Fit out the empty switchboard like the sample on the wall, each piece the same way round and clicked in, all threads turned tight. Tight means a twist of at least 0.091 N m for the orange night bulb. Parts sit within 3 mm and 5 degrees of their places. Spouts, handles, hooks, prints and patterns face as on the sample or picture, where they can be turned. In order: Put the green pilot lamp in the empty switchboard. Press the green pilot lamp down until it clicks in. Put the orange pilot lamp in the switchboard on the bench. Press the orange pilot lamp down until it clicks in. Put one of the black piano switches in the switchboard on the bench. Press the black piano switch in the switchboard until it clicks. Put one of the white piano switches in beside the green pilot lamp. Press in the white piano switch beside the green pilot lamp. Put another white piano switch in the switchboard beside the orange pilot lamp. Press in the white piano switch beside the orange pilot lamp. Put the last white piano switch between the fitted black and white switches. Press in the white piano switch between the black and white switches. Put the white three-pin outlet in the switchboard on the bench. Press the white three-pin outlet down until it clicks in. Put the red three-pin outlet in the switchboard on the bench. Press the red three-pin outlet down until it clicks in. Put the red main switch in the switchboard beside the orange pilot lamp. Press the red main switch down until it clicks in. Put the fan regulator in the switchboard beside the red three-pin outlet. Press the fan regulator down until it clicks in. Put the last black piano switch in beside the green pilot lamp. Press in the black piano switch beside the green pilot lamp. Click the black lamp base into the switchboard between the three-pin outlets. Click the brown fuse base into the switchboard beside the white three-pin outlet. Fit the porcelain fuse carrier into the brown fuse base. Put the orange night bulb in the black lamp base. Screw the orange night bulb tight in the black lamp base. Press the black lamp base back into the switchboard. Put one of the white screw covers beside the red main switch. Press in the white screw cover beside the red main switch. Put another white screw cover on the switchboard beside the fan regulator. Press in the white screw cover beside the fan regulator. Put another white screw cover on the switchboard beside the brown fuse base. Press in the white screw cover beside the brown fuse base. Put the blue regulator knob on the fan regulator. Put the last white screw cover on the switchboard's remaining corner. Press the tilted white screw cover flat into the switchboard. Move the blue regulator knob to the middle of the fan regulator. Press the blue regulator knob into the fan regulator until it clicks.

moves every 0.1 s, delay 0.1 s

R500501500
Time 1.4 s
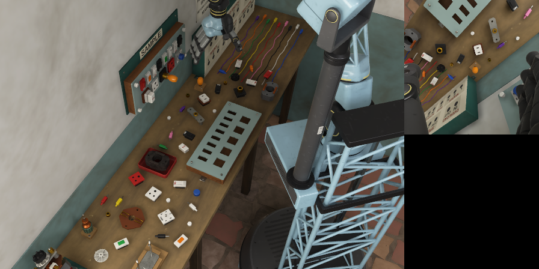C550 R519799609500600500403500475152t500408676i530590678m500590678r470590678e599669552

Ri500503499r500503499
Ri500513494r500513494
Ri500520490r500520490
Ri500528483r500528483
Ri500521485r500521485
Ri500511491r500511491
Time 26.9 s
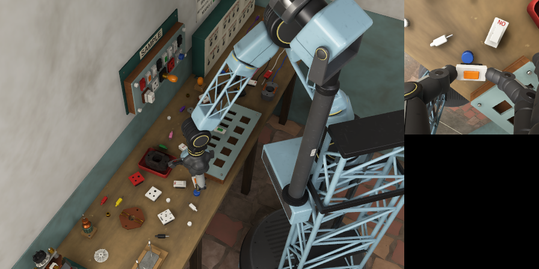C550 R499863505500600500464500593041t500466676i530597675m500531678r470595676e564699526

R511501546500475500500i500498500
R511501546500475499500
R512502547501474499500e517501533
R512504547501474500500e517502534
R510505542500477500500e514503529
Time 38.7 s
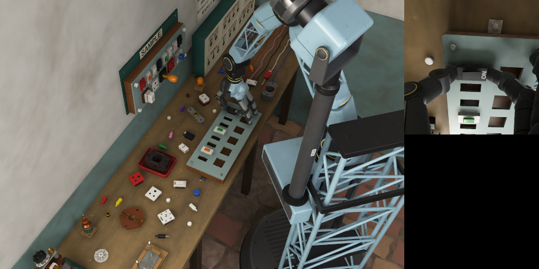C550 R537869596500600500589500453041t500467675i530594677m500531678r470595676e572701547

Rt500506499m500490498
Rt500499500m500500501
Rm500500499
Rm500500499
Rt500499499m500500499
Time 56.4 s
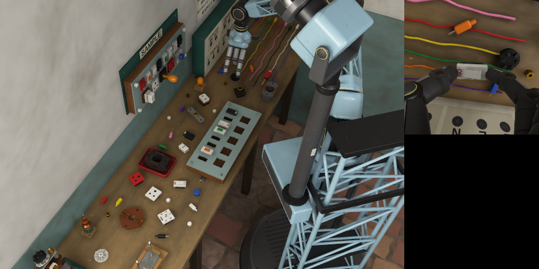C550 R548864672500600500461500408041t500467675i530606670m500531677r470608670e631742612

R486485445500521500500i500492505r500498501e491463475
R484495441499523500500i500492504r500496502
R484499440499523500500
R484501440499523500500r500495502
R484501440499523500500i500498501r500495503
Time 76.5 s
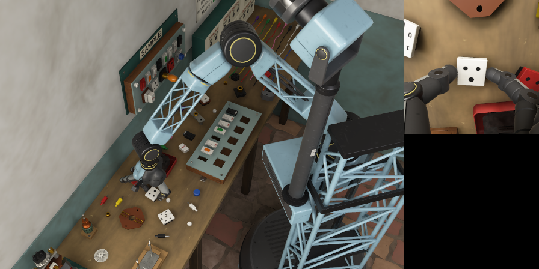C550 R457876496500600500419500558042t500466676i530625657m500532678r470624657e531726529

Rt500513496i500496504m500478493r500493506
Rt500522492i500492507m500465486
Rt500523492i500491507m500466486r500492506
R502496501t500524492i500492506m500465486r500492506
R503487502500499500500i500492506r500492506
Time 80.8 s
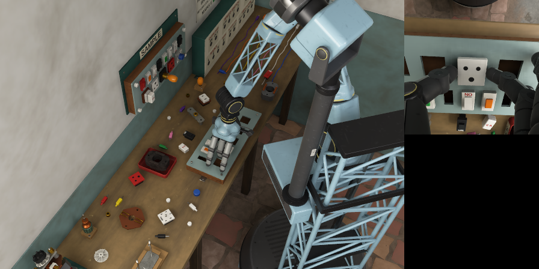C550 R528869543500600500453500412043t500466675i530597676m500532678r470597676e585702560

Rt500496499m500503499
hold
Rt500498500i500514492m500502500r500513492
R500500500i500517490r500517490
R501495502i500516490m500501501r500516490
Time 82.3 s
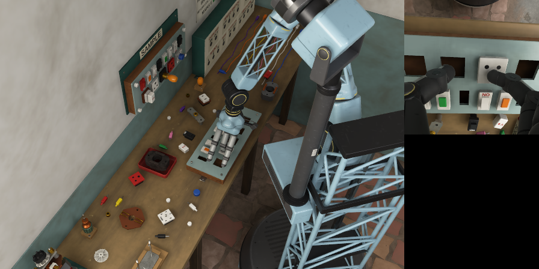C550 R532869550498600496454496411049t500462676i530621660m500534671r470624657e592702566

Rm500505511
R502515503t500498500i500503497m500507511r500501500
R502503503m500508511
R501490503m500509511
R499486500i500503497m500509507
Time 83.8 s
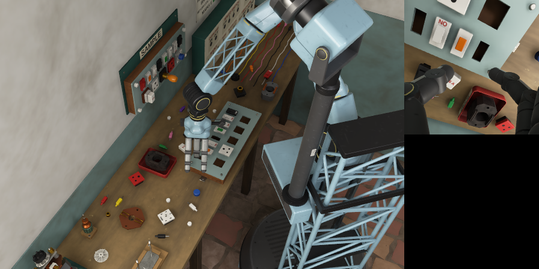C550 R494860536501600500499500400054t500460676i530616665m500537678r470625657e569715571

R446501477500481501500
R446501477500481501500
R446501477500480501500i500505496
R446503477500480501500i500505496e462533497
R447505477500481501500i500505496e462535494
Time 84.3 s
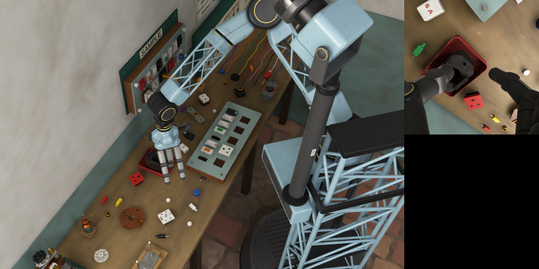C550 R464860523501600500537499407054t500460676i530620662m500537678r470625657e547733571

R450513479500482501500i500504496e462535490
R455519480500484501500e464534488
R468519486500489502500e474526490
R481515492500493502500
R492508497
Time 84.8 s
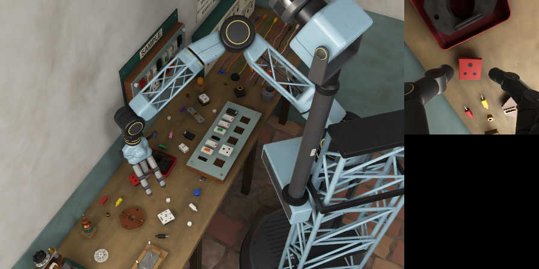C550 R441868514501600500561499421054t500460676i530624657m500537678r470625657e530750566

hold
hold
hold
R501509499500502500500
R501517497500504500500
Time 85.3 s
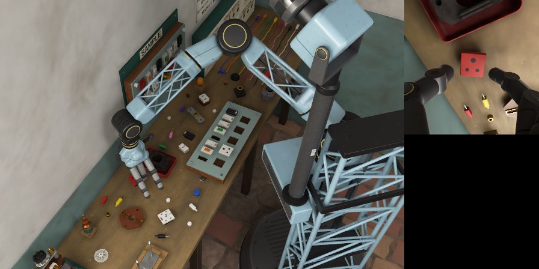C550 R439869514500600500562500422054t500460676i530624657m500537678r470625657e529751565

R501519498
R501515499
R501509500
R500504500
hold
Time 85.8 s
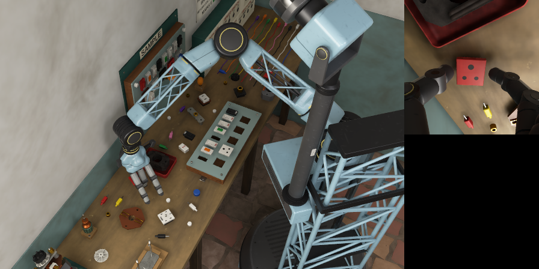C550 R440876513500600500560500420054t500460676i530624657m500537678r470625657e527753565

hold
Rt500504500m500496500
Rt500507500m500493500
Rt500510500m500490500
Rt500503499m500497499
Rt500510498i500496504m500485496r500497502
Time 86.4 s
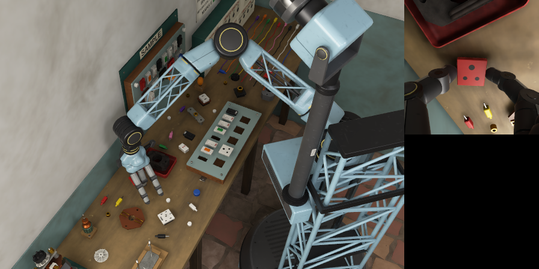C550 R440876513500600500560500420042t500466676i530624657m500531678r470625657e527753565

Rt500518494i500493506m500472490r500494505
Rt500524492i500493506m500464486r500493506
Ri500492506m500466486r500492506
R501496500t500524492i500492506m500465486r500492506
R502487501500502500500i500492506r500492506
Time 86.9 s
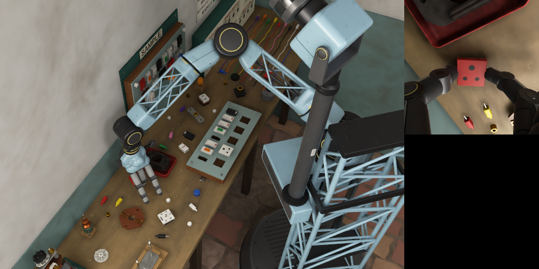C550 R440876513500600500560500420039t500468675i530615665m500529677r470615665e527753565

R506476504500507500500i500492505r500492505
R513466507500515500500i500492505r500492505
R521468512500524500500i500492505r500492505e526466503
R527479515500531500500i500492504r500492505e527467503
R530491518500535499500r500492504
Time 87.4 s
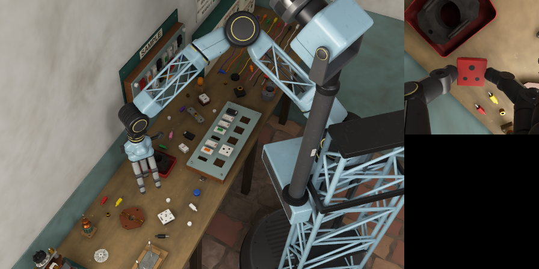C550 R448861518499600500529500404038t500468675i530602673m500529677r470603673e538738565

R531497518500537499500
R532500519500538500500i500495502
R532501519500538500500r500497501
R532501519499538499500
R531501519499538499500
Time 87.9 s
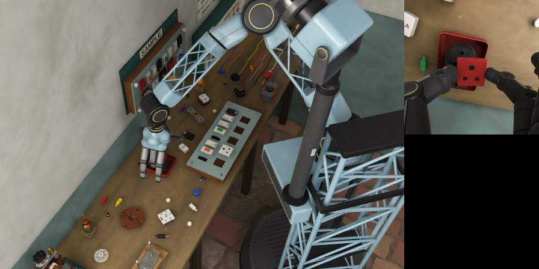C550 R466860527500600500458500409038t500468675i530595676m500529677r470596676e551722562

R531501519500537500500
R532500518500537500500e523478490
R532500518500538499500
R532501519500538499500
R531501518500537499500
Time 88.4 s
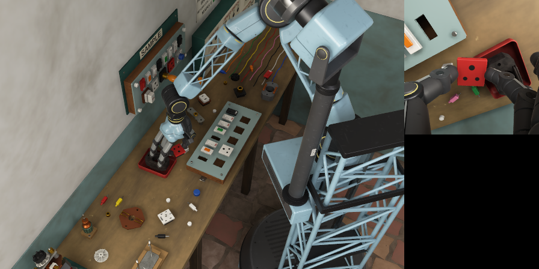C550 R483860537500600500408500460038t500468675i530595676m500529677r470595676e563710555

R531501519500537500500
R531501519500537500500
R532501518500537499500
R532501519500538499500
R531501519500538500500
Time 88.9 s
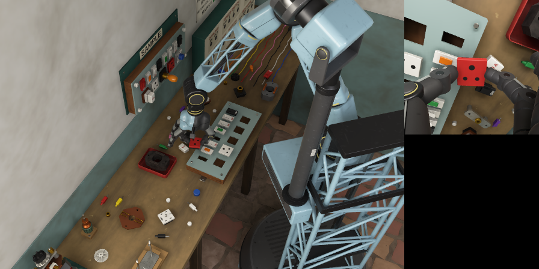C550 R501860547500600500405500531038t500468675i530595676m500529677r470595676e572701547

R532500518500537500500
R532501518500537499500
R531501519500537499500
R531501519500537500500
R532501519500537500500
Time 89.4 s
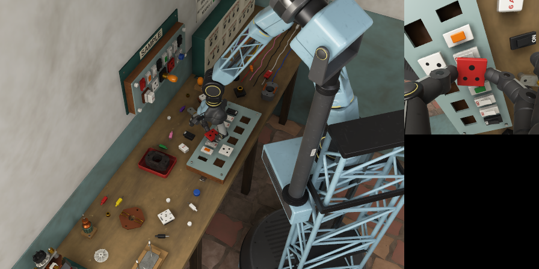C550 R518860557500600500449500586038t500468675i530595676m500529677r470595676e581696541

R532501519500538499500
R531501519500538499500
R531501518500537499500
R531503517501535500500
R528509517501533500500
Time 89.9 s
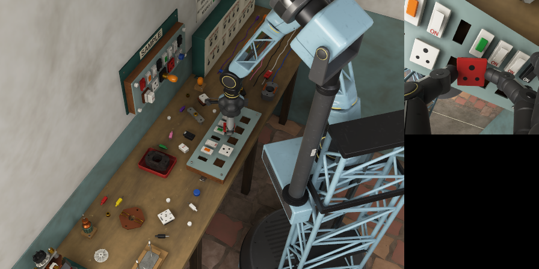C550 R536861567500600500518501598038t500468675i530595676m500529677r470595676e586692538

R523512514500527499500
R515512510500518499500
R508509505501510500500
hold
R501502500
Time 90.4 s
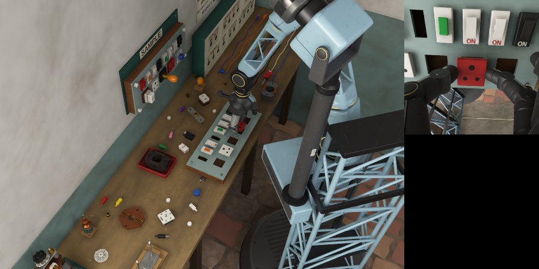C550 R543865571499600500548500588038t500468675i530595676m500529677r470595676e585694540

R500501499500499499500
hold
hold
R501502500
R502504500
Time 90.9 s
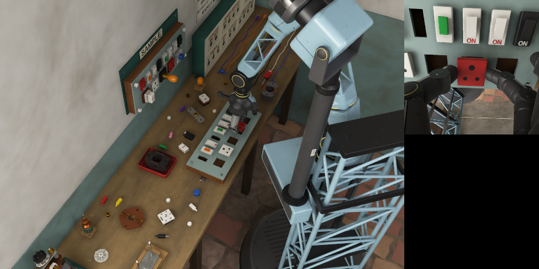C550 R543865571500600500547500588038t500468675i530595676m500529677r470595676e585694540

R502508500
R501510500
R500507500
hold
hold
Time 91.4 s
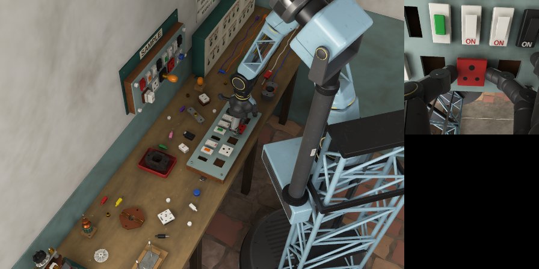C550 R543868571500600500547500588038t500468675i530595676m500529677r470595676e582695542

R500501500t500518494m500473490
Rt500506499m500490498
Rt500499500m500500501
Rm500501500
hold
Rt500499500m500500499
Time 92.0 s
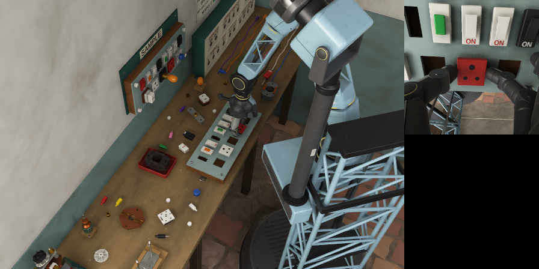C550 R543868571500600500547500588043t500466676i530595676m500532678r470595676e582695542

Rt500497499m500502499
Rt500495500m500503500
Rt500496500m500503500
Rt500498500i500514493r500514493
R500500500i500520489r500520489
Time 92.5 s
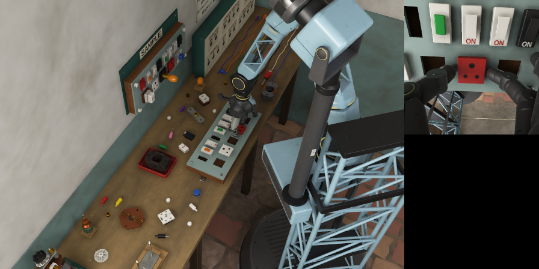C550 R543868571500600500547500588050t500462675i530595676m500535678r470596676e582695542

R499495498i500522486m500501500r500522486
R498490495i500515489r500515489
R493492483i500510492r500510492
R488498473i500507495r500506495
R490508479r500504497
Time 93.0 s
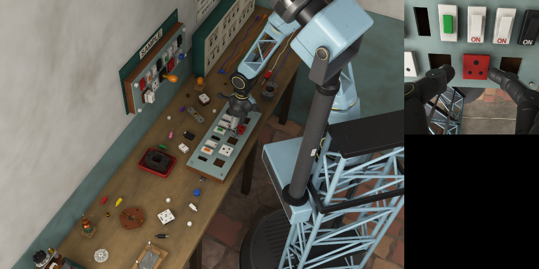C550 R541865566500600500547500588051t500462675i530622660m500536678r470622659e583693536

R496516492
R500520500
R500522500499499501500i500502498m500501502
R499521498m500503505
Rm500503507
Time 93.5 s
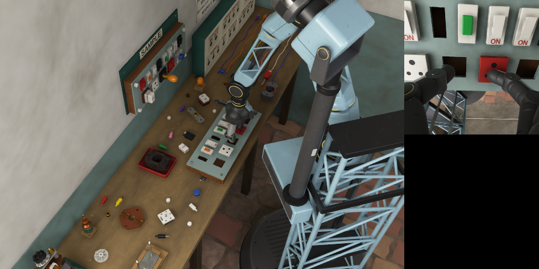C550 R540869563501600503547497588049t500462675i530623659m500534672r470625657e578695535

Rm500504509
Rm500504510
R499515498t500497500m500508510
R499503498m500509510e513500517
R500491499m500510509
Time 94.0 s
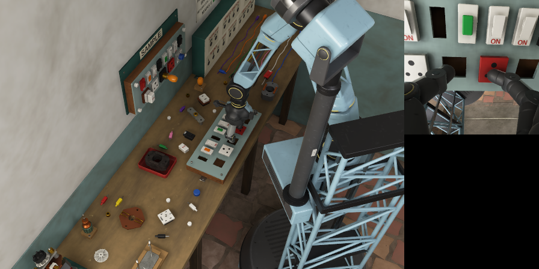C550 R539868563502600504547495588051t500461675i530623659m500535676r470625657e579694533

R501489503m500510506
R503490506m500502500
R507494517m500496496
R513497530499501500500m500495495
R519500544499502500500
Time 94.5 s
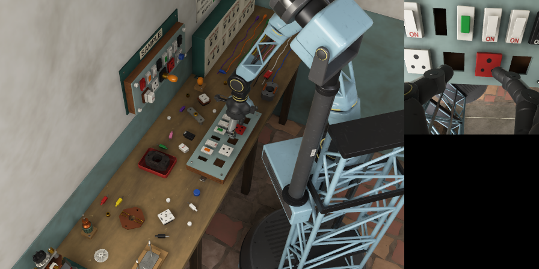C550 R541863567500600500546500589059t500459675i530623659m500541681r470625657e587692537

R522501553
R524501557500502500500
R524501558
R524501558501502500500
R525501559501502500500
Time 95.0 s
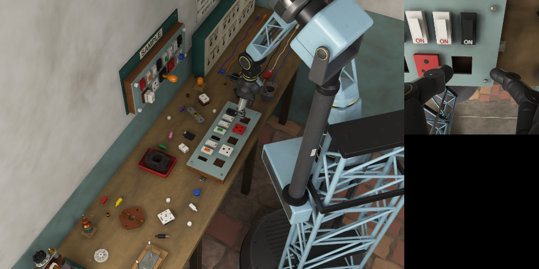C550 R554862597500600499549501587057t500459675i530623659m500539678r470625657e593695552

R525501558501502500500
R524501558501502500500
R524501558501502500500
R525501558501502500500e512512528
R525501558501502500500e513514529
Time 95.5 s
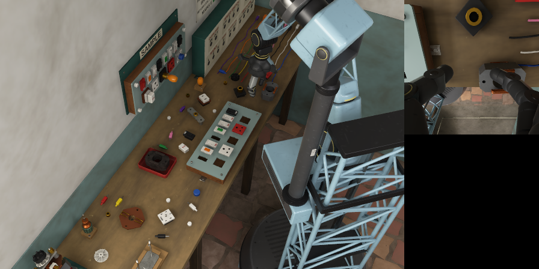C550 R569862628499600499552501585057t500459675i530623659m500539678r470625657e599702568

R524503557501502499500e511516528
R522507553501502499500e508518529
R520511548e507519528
R515512535501501500500e505516522
R509512521e502511514
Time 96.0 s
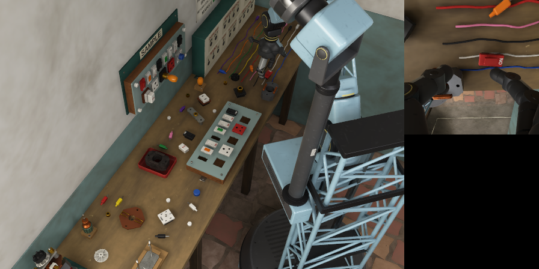C550 R582865657500600499555501584057t500459675i530623659m500539678r470625657e604712583

R504507509e500504506
Re499500500
hold
hold
hold
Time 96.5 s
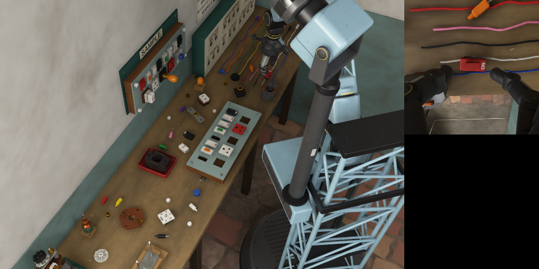C550 R583867660500600500555500583057t500459675i530623659m500539678r470625657e604713585

hold
R502504501500501500500
R504508502500502501500
R503514502
R501518500
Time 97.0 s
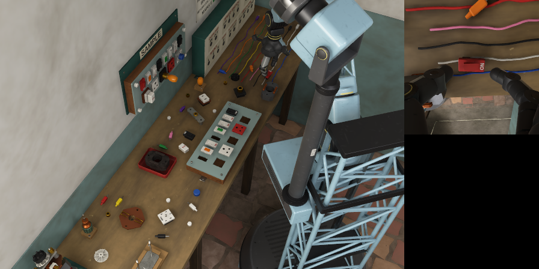C550 R584870661499600500557500582057t500459675i530623659m500539678r470625657e605715587

R499518499
R500513500
R500507500
R500503500
hold
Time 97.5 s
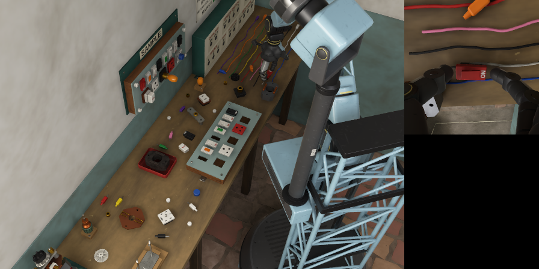C550 R584876661500600500557500582057t500459675i530623659m500539678r470625657e604718590

hold
Rt500503501i500502498m500496500
Rt500506501m500493500
Rt500509501m500490500
Rt500503500m500499500
Rt500507498i500501499m500490497r500499501
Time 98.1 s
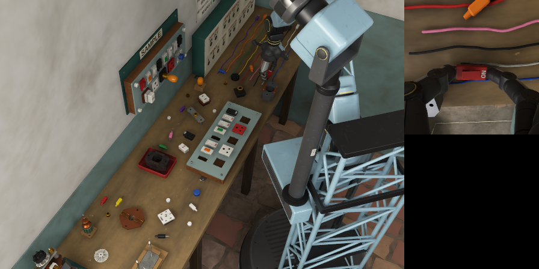C550 R584876661499600500557500582046t500465676i530622659m500533679r470625657e604718590

Rt500515495i500498502m500476492r500496504
Rt500523492i500495504m500464486r500492507
Rt500523492i500492506m500464486r500491507
R500496499t500523492i500492506m500464486r500492507
R499488498500498500500i500495504r500492506
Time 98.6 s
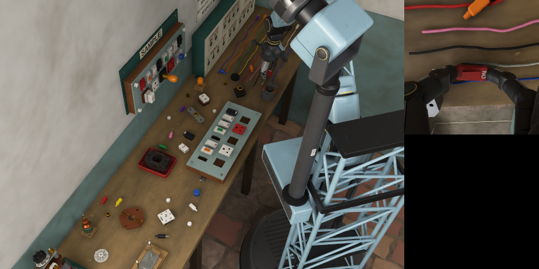C550 R584875661499600500557500582042t500467675i530610669m500531677r470615665e604717590

R496477493500493500500r500492505
R492467487500485499500i500499500r500492505
R488468478500477499500
R483479470500469500500i500498501r500493504
R481491467499464500500i500494503
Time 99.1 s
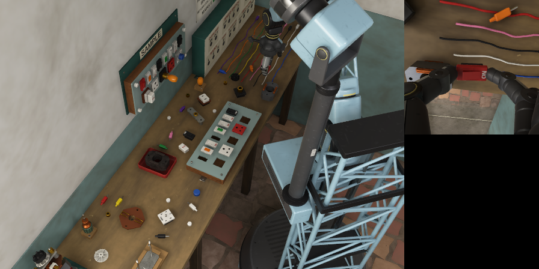C550 R578861651500600501525499597041t500467675i530607670m500531677r470605672e607707578

R480498466499463500500
R479501465499463500500i500494503r500496502
R479501465500462500500i500494503
R479501465500462500500
R480501465499463500500i500495502r500498501
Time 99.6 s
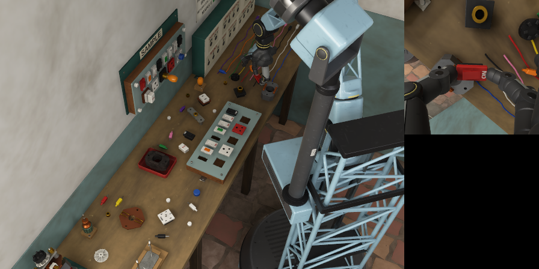C550 R567860633500600501455499589041t500467675i530598675m500532677r470599675e608702571

R480501465499464500500
R480501466499463500500e505495494
R479501465500463500500e505496495
R479501465499463500500e503497494
R480501465499463500500e501497494
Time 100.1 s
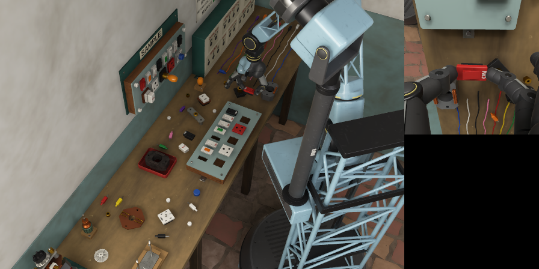C550 R555860614501600500407500537041t500467675i530595676m500531677r470598676e609700568

R480501466499463500500e500497496
R480501465499463500500e500498498
R479502465500463501500
R479502465500463501500
R479501465499463500500
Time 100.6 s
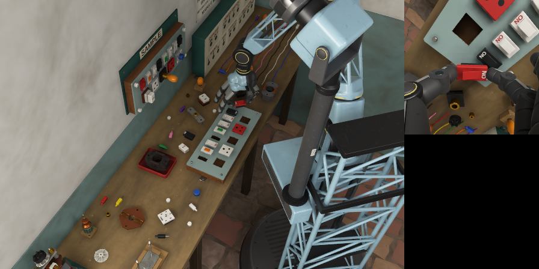C550 R543860595500600501406500467041t500467675i530595676m500531677r470597676e607700566

R479501466499463500500
R479501466500463500500
R480501465500463500500
R480501465499463500500
R480501466499463500500
